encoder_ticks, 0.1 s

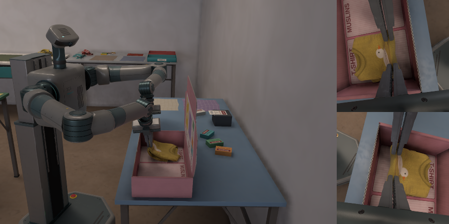R joints 92 37 -94 110 -79 62 -37, 559 -44 84, -3 45 -89, 95 28 11, 3. L joints 94 32 -94 122 -99 72 17, 534 40 83, 18 -25 -95, -95 -28 -10, 4. Torso joints 611. Base. Camera 987 -1323 752, -24 91 -34, 96 26 3
3096,2468,977,3300,1144,2753,1622,3,3113,2417,983,3438,919,2871,2242,4,611,0,0,2048

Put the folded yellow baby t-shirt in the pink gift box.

3083,2464,970,3291,1173,2772,1618,0,3097,2418,980,3430,952,2853,2232,0,608,0,0,2048
